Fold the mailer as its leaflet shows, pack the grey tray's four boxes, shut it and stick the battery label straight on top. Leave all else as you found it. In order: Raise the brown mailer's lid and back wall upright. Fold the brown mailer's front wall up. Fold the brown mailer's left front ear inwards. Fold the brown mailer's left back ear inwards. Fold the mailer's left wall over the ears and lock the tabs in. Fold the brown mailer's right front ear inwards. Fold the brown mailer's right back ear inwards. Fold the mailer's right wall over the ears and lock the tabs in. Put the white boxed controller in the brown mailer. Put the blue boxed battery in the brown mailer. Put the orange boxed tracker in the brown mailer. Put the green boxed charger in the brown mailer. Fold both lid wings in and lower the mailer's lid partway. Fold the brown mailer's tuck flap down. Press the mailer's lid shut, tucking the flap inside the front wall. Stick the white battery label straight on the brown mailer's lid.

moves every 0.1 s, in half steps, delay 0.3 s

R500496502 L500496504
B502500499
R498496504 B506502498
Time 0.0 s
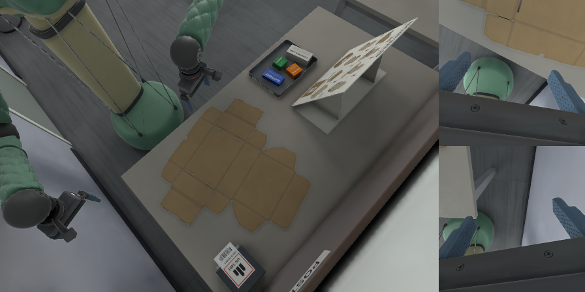C566 R381684275500600500450500413110e288675347 L469682379500600500450500413110e494626503

L500498500 B511503496
B516504493
L502500502 B521506491
B525507489
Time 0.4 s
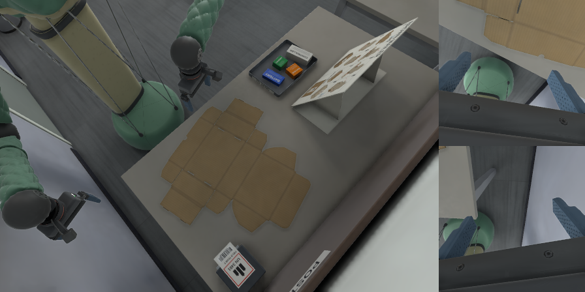C566 R381684274500600500450500413110e288675346 L470681378500600500450500413110e495626502

B529508488
B531509488
B533509487
B533508486
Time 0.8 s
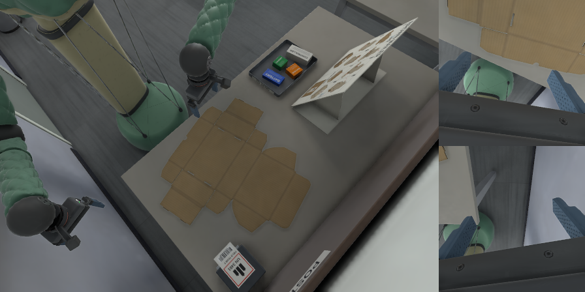C566 R385684270500600500447500415110e294675345 L477682371500600500447500415110e504626495

B532508486
B532509487
B530508488
B526507489
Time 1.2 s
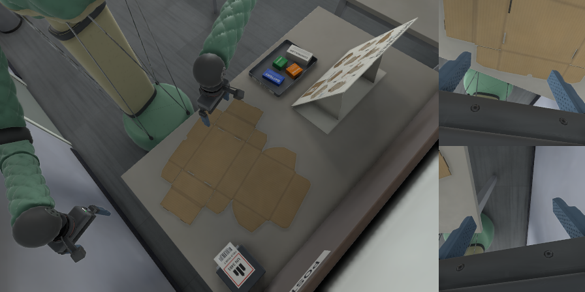C566 R391684264500600500444500417110e302675343 L486682361500600500444500417110e518626484

B522506491
B517505493
B512503495
B506501498
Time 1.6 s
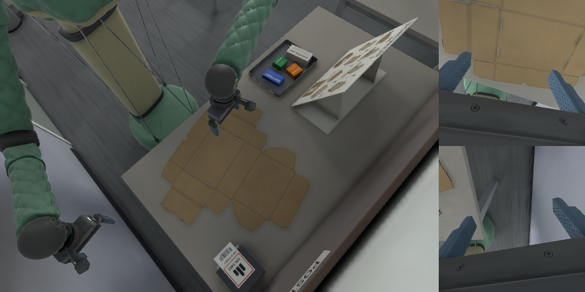C566 R395684258500600500441500419110e309675341 L494682352500600500441500419110e531626474

hold
hold
hold
hold
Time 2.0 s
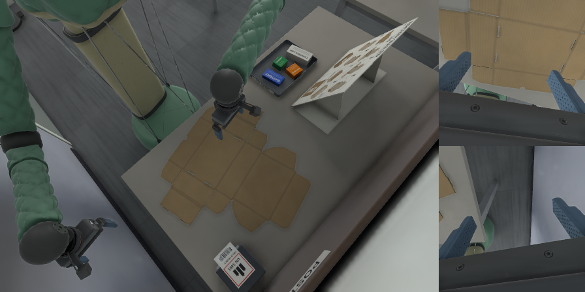C566 R397684256500600500440500420110e312675340 L497682349500600500440500420110e537626469

hold
hold
hold
hold
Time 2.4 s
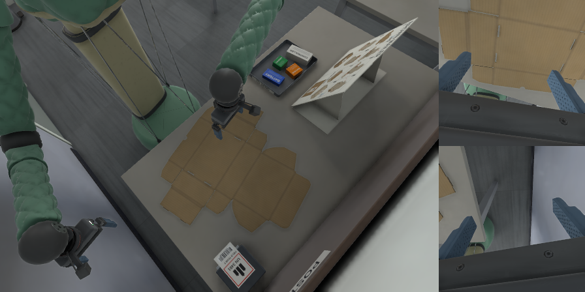C566 R397684257500600500440500420110e313675339 L497682349500600500440500420110e536626469

hold
L498498502
L492500500498498504500
L482502496496494508500
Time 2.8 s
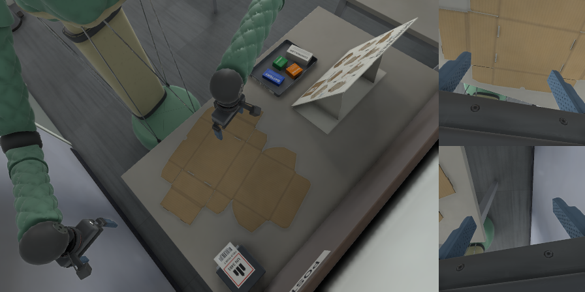C566 R397684256500600500440500420110e313675339 L497682349500600500440500420110e536626469

L474506491494490510500e490510490
L464508489494488514500e490510490
L456508487492486520500e488516490
L446508481491482524500e484524492
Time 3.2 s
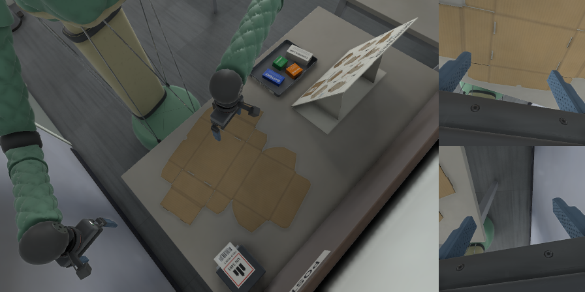C566 R397684256500600500440500420110e313675339 L494682348496600498443496418110e536627469

L439506477489478526500e480528490
L433504474489476532500e480530492
L425502472491472536500e478534493
L421498468491468540500e474536491
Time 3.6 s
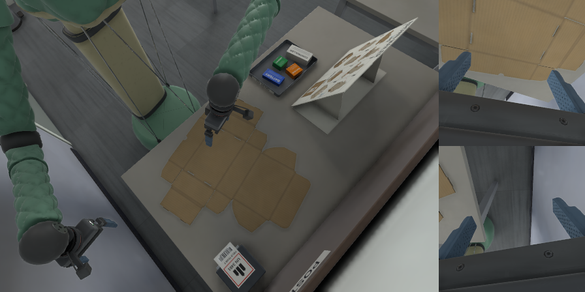C566 R397684257500600500440500420110e313675339 L484685344482598491455484412110e534630469

L419490464493464544500e472538493
L417484462495462550500e470542495
L415478460497458554500e468544497
L419470458499454560500e464546497
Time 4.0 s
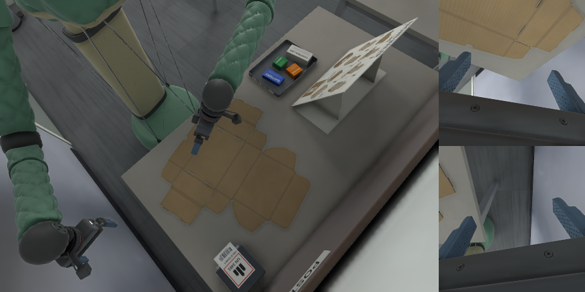C566 R397684256500600500440500420110e313675339 L467685337459589478482469407110e530637469

L425462456503454564500e462548497
L433458454506452568500e460550497
L441452453510450572500e456552499
L455448451514450576500e452552501
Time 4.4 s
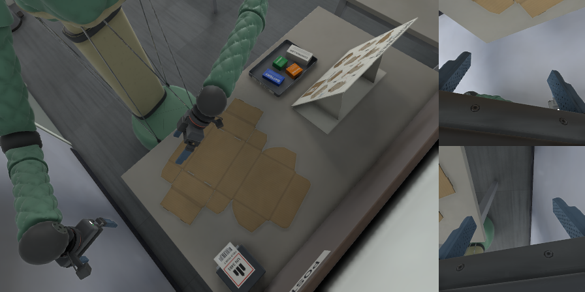C566 R397684256500600500440500420110e313675339 L450680327436566460526470408110e524645469

L471448451516450580500e450552501
L485450452518450584500e448554503
L503456454522450589500e444554505
L519464456524452593500e442554505
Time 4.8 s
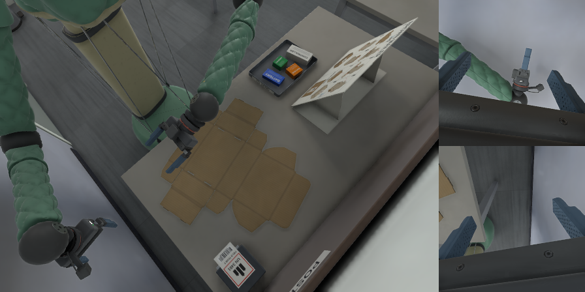C566 R397684256500600500440500420110e313675339 L438671316428532439566506425110e516655470

L533476461524452595500e438556507
L545492467524452595500e434556506
L555506473524454597500
L560522481524454599500
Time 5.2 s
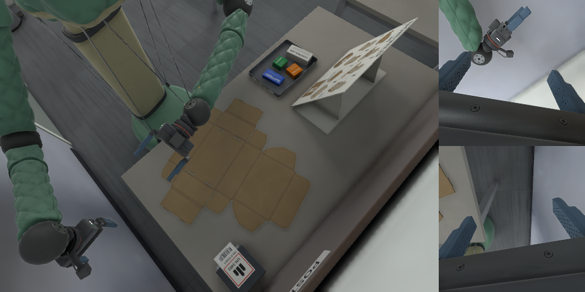C566 R397684257500600500440500420110e313675339 L440662305444500417564564457110e506665472

L562530489522454597500e436546507
L560530497518454590500e446534501
L558526505514456584500e452528497
L550522511510458578500e456522493
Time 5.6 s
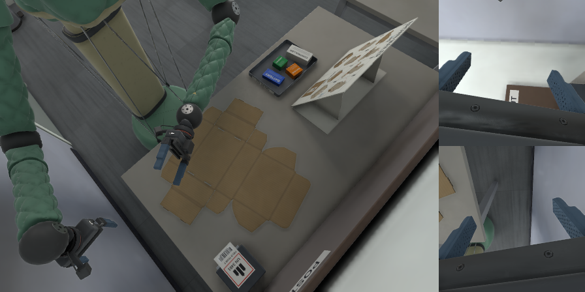C566 R397684257500600500440500420110e313675339 L452666299481489402511599487110e494676475

L544520517508458570500e464516489
L539522525508456568500e466514487
L533526531507458564500e470512487
L525532535507458562500e470512487
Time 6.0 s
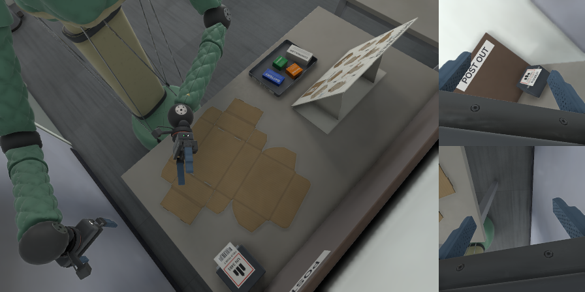C566 R397684256500600500440500420110e313675339 L464672300517499402453588491110e485682477

L519536538507460558500e472510487
L511536542505460556500e474508489
L505536546505460552500e474508487
L501536546507462546500e476508487
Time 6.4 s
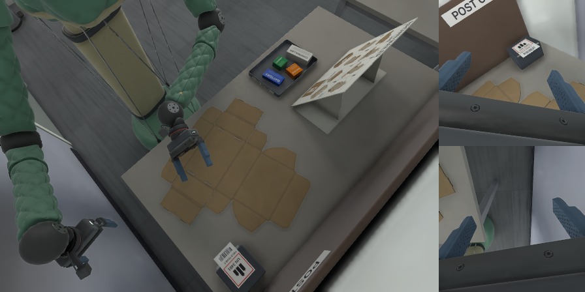C566 R397684257500600500440500420110e313675339 L471679306543520412422558475110e478685476

L497536548507464542500e476506487
L491532548507464540500e478506489
L487530548507466536500e480504490
L487526546507470530500e482504490
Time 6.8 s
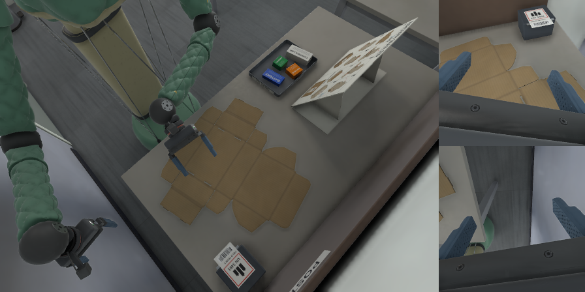C566 R397684257500600500440500420110e313675339 L472688316555542428416528453110e473688476

L485524546507470528500e482504490
L483520542507474524500e484504490
L483514538505476522500e484502490
L483512536506478518500e486502490
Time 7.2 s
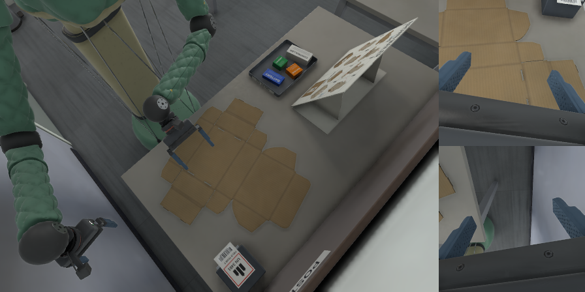C566 R397684256500600500440500420110e313675339 L469695326557560444426509434110e469689476

L485510532506482514500e488500490
L489508526506486512500e490500490
L491506522504488510500e492500490
L492504518504490508500e494500490
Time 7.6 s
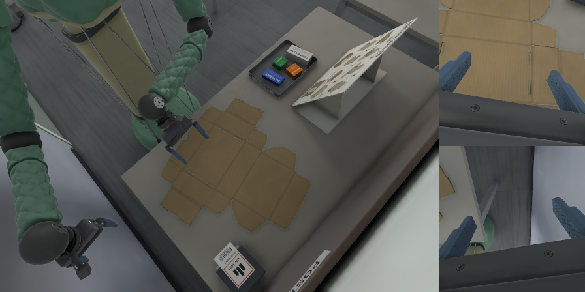C566 R397684256500600500440500420110e313675339 L465699334556571457438502422110e466691476

L494500512502494504500e496498490
hold
hold
L500496504
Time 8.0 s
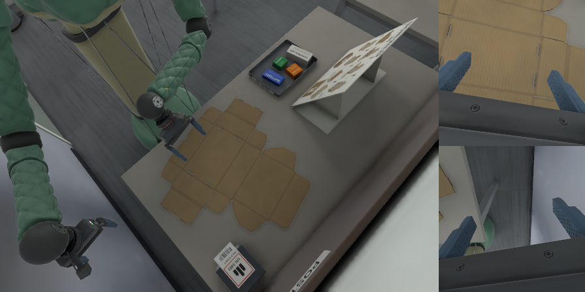C566 R397684257500600500440500420110e313675339 L463701337554576464444500417110e464691476

hold
hold
L500498502
hold
L500496504
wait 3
R512498502494496496500e490488488 L500500502
R528502505490492492500e472476479 L500504502
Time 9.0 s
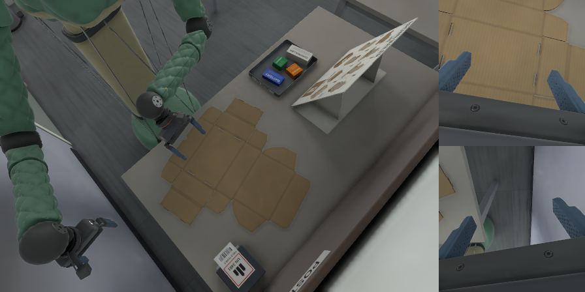C566 R397684256500600500440500420110e313675339 L463701338554576464445500417110e464691476

R546506507486486488500e463468473 L498508504
R562508507482480484500e478478480 L498512504
R578510512482474484500e508496490 L500514504500500502500
R594514516484470486500 L500516504
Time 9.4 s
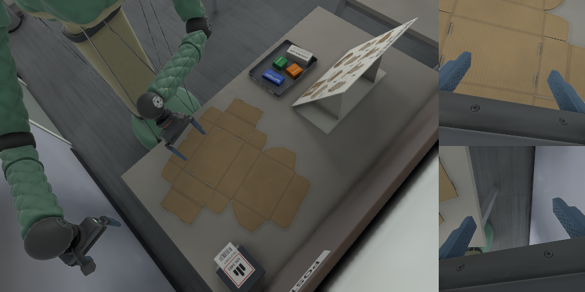C566 R401685257504600496443499418110e309672338 L463702338554576464445500417110e464691476

R600516518490468492500 L500518502
R604518520496466498500 L500518502
R606518520500466504500 L500516502
R604518522502466506500 L500512502
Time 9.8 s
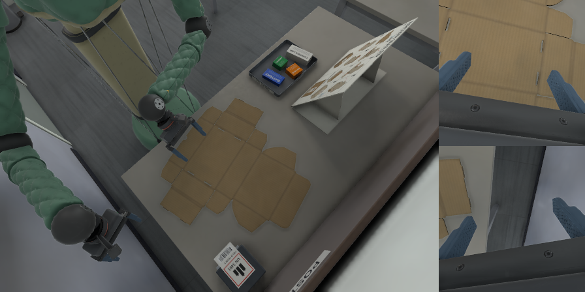C566 R419689259516598486461493408110e309670335 L463705338553577464445500417110e463692477

R600518522502466506500 L500508502
R602518522504464508500 L498506504
R602516522504464508500e605494476
R600516522502466508500
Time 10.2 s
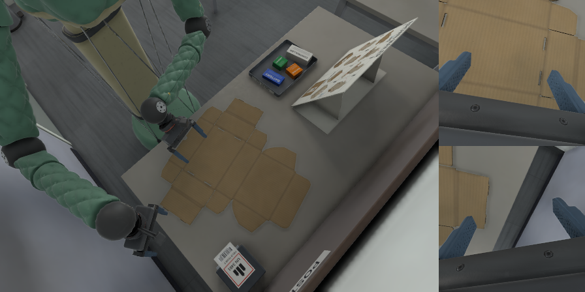C566 R442694263516598491486493401110e323670328 L463709338553577464445500417110e462692478

R601518524502466508500
R600518522504466508500
R602518522504466508500
R602518520502466506500
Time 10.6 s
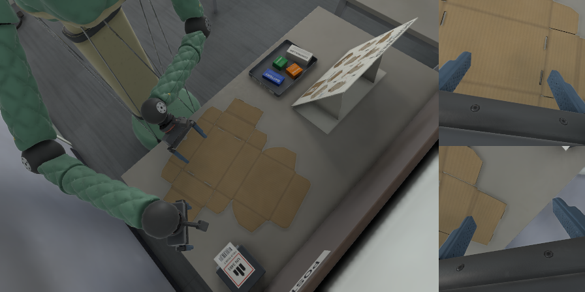C566 R464699267511599497513495401110e344668323 L463710338553577464445500417110e462693479

R602518522502466506500
R596516522502466508500
R588514520502470508500
R578512516502474506500
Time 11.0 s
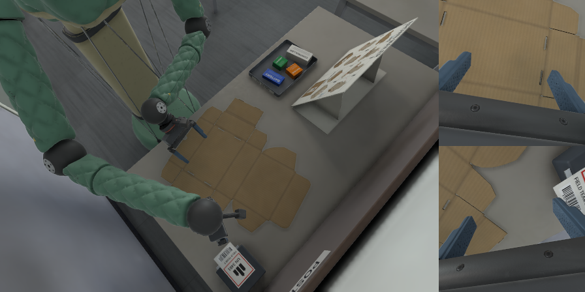C566 R487704271505600502539500408110e366664320 L463710338553577464445500417110e462693478

R568510514502476504500
R556506513502480504500
R534502509500488502500
hold
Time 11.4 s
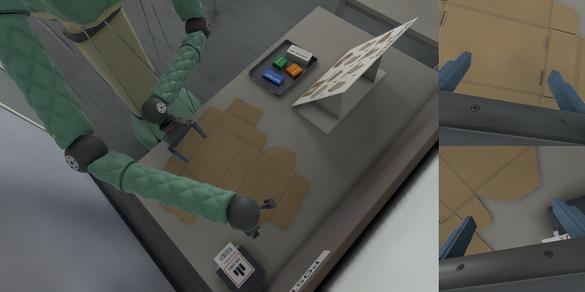C566 R505708275498600504558504419110e387658321 L463710338553577464445500417110e462693478

hold
hold
hold
hold
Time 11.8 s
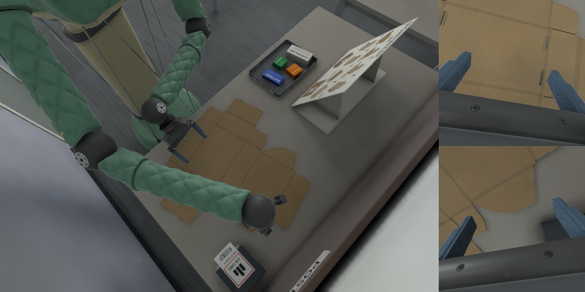C566 R511709276496600504564506423110e396655321 L463710338553577464445500417110e462693478

R500494506
hold
R500494504
hold
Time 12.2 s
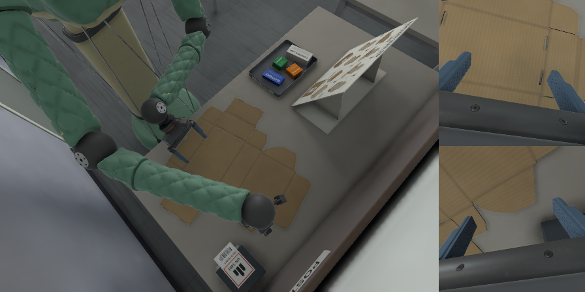C566 R512709276496600504564506423110e396655322 L463710338553577464445500417110e462693478

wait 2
L500498502
R500498504e518490506 Le504488490
Re518482510 L500498502e502480494
Re520472510 L500498504500500500500e498472496
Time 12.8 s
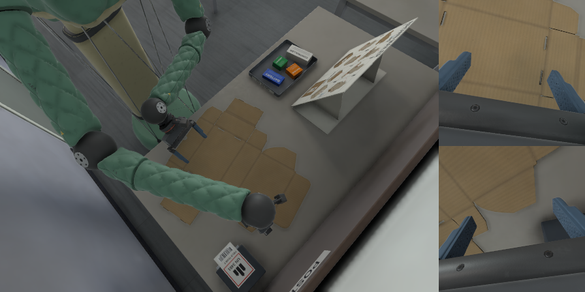C566 R512709276496600504564506423110e396655322 L463710338553577464445500417110e462693478

Re520466510 Le496468498
R498496502e520464510 L498498502500500500500e496466496
Re522462511 Le496464496
Re524460511 Le496462496
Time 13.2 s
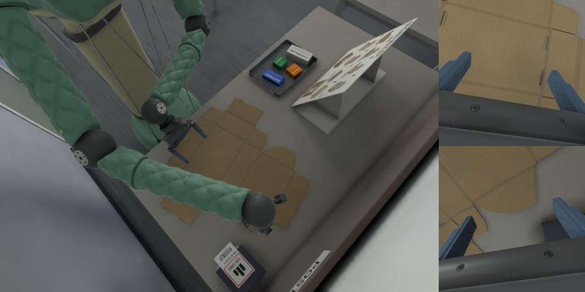C566 R512709276496600504564506423110e396653323 L463710338553577465445500417110e462689479

Re524462511 L500498504e496464498
Re522466509 Le496470496
Re522472509 L500496502e498476494
R500494504 L500494502e500482492
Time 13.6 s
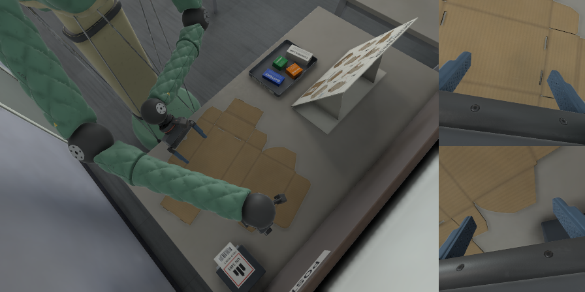C566 R512709276496600504564506423110e397646325 L463710338553577465445500416110e461682480

hold
L500496502
hold
hold
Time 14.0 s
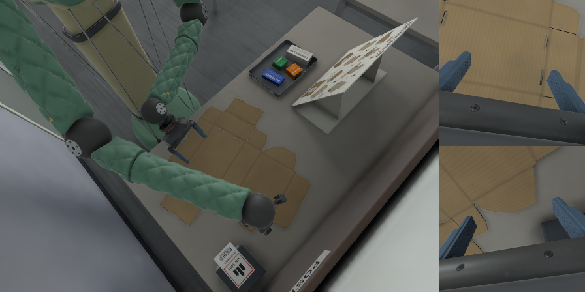C566 R512709276496600504564506423110e398641326 L463710338553577465445500416110e460677481

R498512502 L498516504
R496534504 L498540504
R496556504 L496558504
R494568504 L496562504e492500494
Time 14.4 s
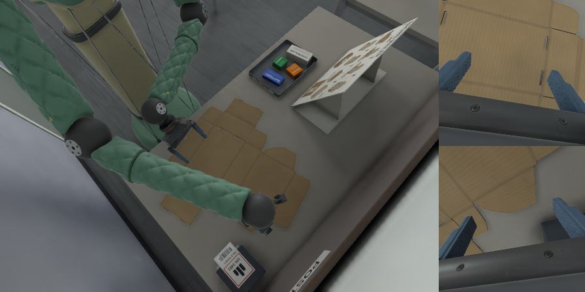C566 R512709276497600504564506423110e398641326 L463711338553577465445500417110e460677481

R494562504 L498558504e496498492
R496548504 L500544504e496498490
R498536504 L498526504
R496526504 L498510502
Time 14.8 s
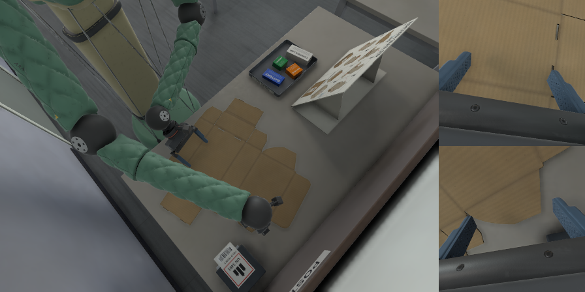C566 R511723277496600504564506423110e400643329 L462724338553577465445500416110e458678482

R492512506 L498506502
R488500510 L500508502
R488498510 L500512502500500500500
R490498508 L500514502
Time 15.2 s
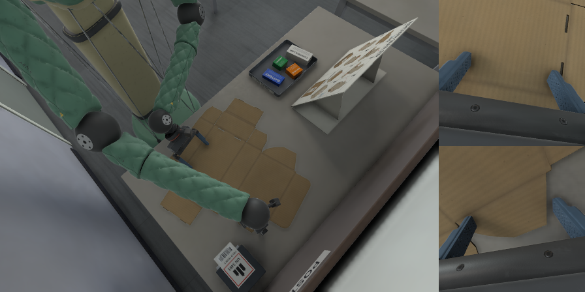C566 R510731277496600504564506423110e403643331 L462729338553577465445500416110e457678482

R492498506 L502516502
hold
hold
R494496506
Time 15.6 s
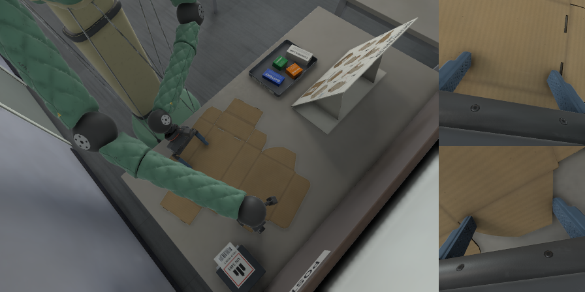C566 R509731278497600504564504423110e400645331 L462729338554576464445500417110e456678482

hold
R494496506
R494494506504500502500
R494490506510502494500
R496484506514504484500
R498480510516510480500
R502476512518520480500 L504516502500498500500
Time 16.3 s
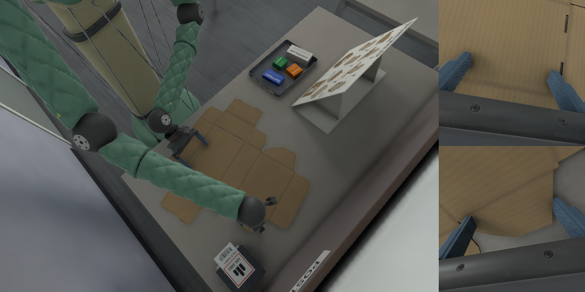C566 R508730278498600504564505423110e399645331 L462729338554576464445500417110e456678482

R504470514518524486500
R502462514518522494500
R498452514518514502500
R492450514520506508500
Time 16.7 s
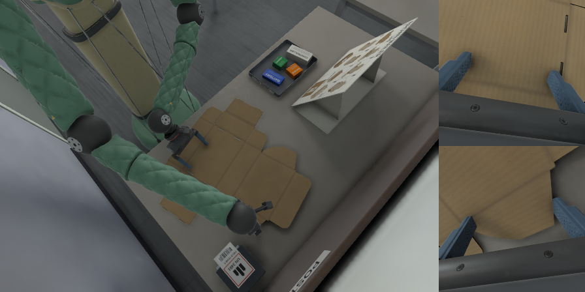C566 R509727279513598515558505419110e393648331 L462729338554576464445500417110e456678482

R486446514522502511500
R482444516522500513500
R474444519522498515500
R465448523522496515500
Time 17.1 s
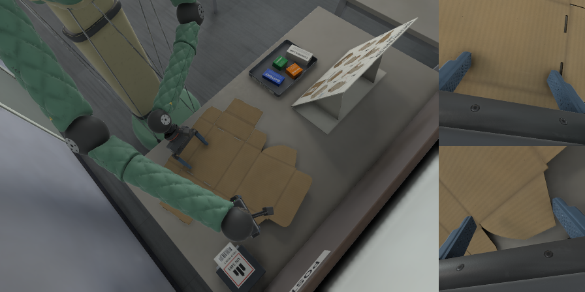C566 R509718280516596525549515414110e392648330 L462729339554576464445500417110e456678482

R455454527518486512500
R449464525514476510460
R464490501508470508460
R485510478504466504460
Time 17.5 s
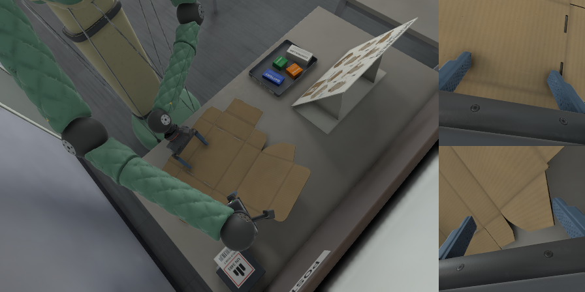C566 R504706282508592539549530418110e392645327 L462729339554576464445500417110e456678482

R497510478502466502500
R498502494500468502460
R498496504500470502460
R498494506500476500460
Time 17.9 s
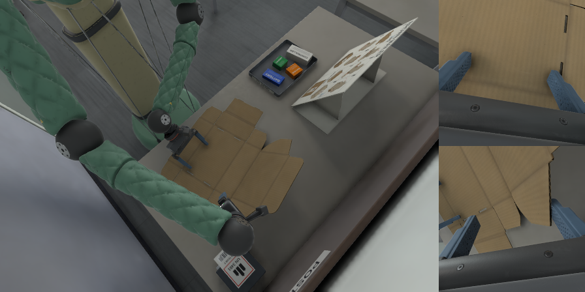C566 R497703282495590544564537432088e393642324 L462729339554576464445500417110e456678482

R500494504500486500469
hold
hold
hold
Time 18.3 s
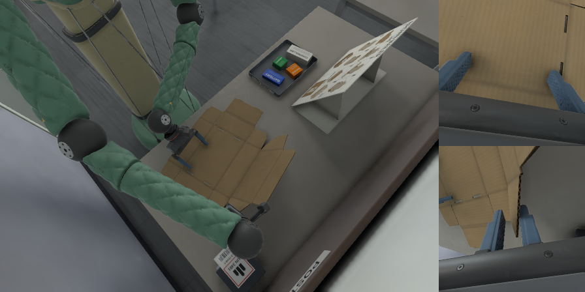C566 R497704281485590542576537447012e397638322 L462729339554576464445500417110e456678482

hold
R490482508494500494500
R480466514490500488500
R466454519488500484500
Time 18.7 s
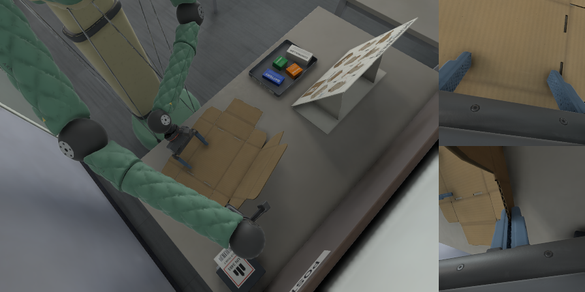C566 R497704281484589542577538449002e398637322 L462729338554576464445500416110e456678482

R453444527486498480500
R439444539486498480500
R429446548486498482500
R425460550490498486500
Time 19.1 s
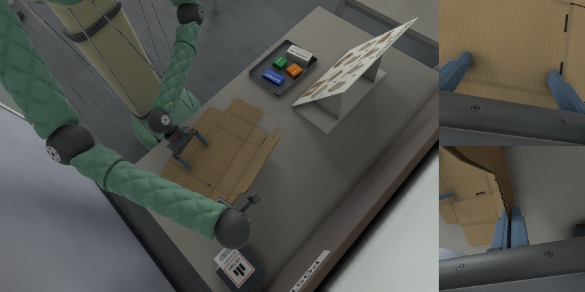C566 R492697284494593535580525446002e385643321 L462729338554576464445500417110e456678482

R427476550492498490500
R427494550494498494500
R429508548496498496500
R435522545496498496500
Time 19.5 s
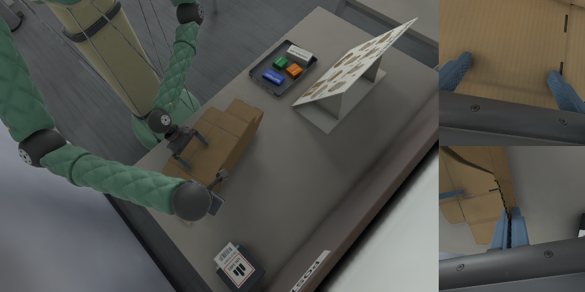C566 R478687293509596525583506444003e358650323 L462729338554576464445500417110e456678482

R443536539498498498500
R451544533498498498500
R461546527498498498500
R472544521498500496500
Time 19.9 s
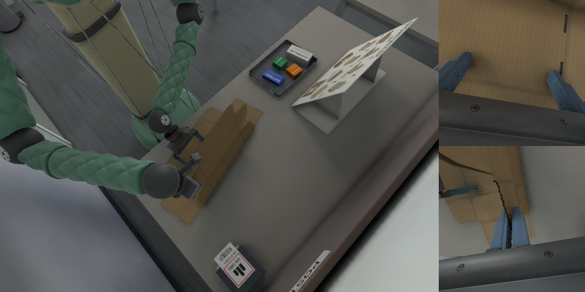C566 R464689302517597520583497444003e337654327 L462729338554576464445500417110e456678482

R476548519498500498500e471514525
R480552516500498500500e481514522
R486552510500498502500e492512516
R492542506
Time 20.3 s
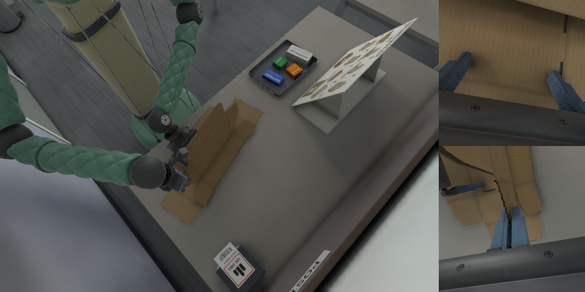C566 R457695307523596516583490445003e325655331 L462729338555576464445500417110e457678481

hold
hold
hold
hold
